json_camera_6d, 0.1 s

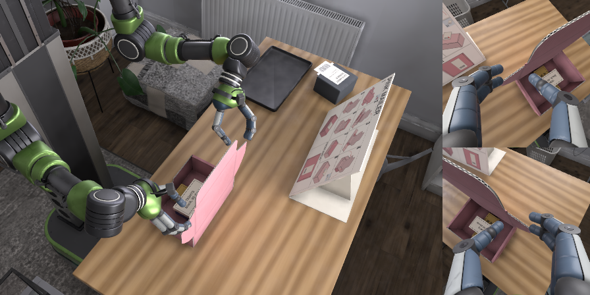R -96 161 951, 61 41 68, 12 80 -59, 42, tips 0 -30 145, 12 29 147, -12 29 147. L 45 -29 1098, 22 94 26, -92 29 -25, 42, tips 0 30 145, 12 -30 147, -12 -30 147. Base. Camera 1900, 3 -60 -80
{"right": {"position": [-0.096, 0.161, 0.951], "rotation": [0.782, -0.439, -0.443, 0.115, 0.800, -0.589], "gripper": 0.042, "thumb": [0.000, -0.030, 0.145], "index": [0.012, 0.029, 0.147], "middle": [-0.012, 0.029, 0.147]}, "left": {"position": [0.045, -0.029, 1.098], "rotation": [0.315, 0.188, -0.930, -0.923, 0.290, -0.254], "gripper": 0.042, "thumb": [0.000, 0.030, 0.145], "index": [0.012, -0.030, 0.147], "middle": [-0.012, -0.030, 0.147]}, "base": [0.000, 0.000, 0.000]}

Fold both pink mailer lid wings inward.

{"right": {"position": [-0.087, 0.166, 0.947], "rotation": [0.781, -0.440, -0.444, 0.114, 0.799, -0.590], "gripper": 0.042, "thumb": [0.000, -0.030, 0.145], "index": [0.012, 0.029, 0.147], "middle": [-0.012, 0.029, 0.147]}, "left": {"position": [0.055, -0.024, 1.094], "rotation": [0.315, 0.187, -0.931, -0.922, 0.292, -0.253], "gripper": 0.042, "thumb": [0.000, 0.030, 0.146], "index": [0.012, -0.029, 0.147], "middle": [-0.012, -0.029, 0.147]}, "base": [0.000, 0.000, 0.000]}
